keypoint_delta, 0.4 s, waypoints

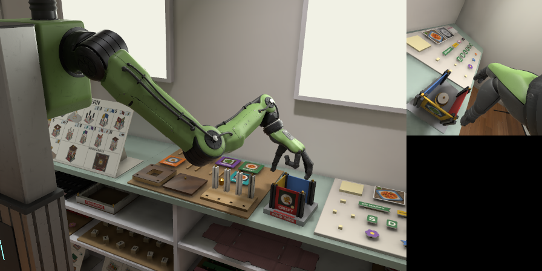R 283 517 1063, -1 100 -9, 87 -3 -50, 95, tips 15 -8 124, 24 102 125, 6 102 125, -10 40 66. Base. Camera 685, 0 35 94, 100 -1 0

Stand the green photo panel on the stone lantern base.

R500500501503501498495501502t500500500i500500500m500500500r500500499 B500500549
